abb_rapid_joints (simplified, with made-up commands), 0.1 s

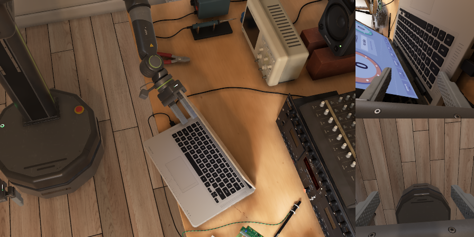R joints 56 -18 60 -5 -114 25, 596 25 162, 0 0 -100, 0 -100 0, 110. L joints -27 54 99 -20 -25 -1, 404 600 64, 81 39 -44, -34 -29 -89, 71. Torso joints 691. Camera 998 397 1124, -49 14 -86, 25 97 1
T_ROB_R: MoveAbsJ [56.2,-18.3,60.4,-5.2,-114.3,24.6], v10, fine, tool0;
T_ROB_R: g_MoveTo 110.0;
T_ROB_L: MoveAbsJ [-26.7,53.6,99.4,-19.6,-25.2,-1.2], v10, fine, tool0;
T_ROB_L: g_MoveTo 71.0;
Set_torso [691.1];

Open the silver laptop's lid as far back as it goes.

T_ROB_R: MoveAbsJ [56.8,-18.3,59.3,-5.0,-113.9,24.9], v50, fine, tool0;
T_ROB_L: MoveAbsJ [-25.2,53.8,95.1,-14.5,-21.7,8.0], v300, fine, tool0;
T_ROB_L: g_MoveTo 76.5;
Set_torso [689.9];
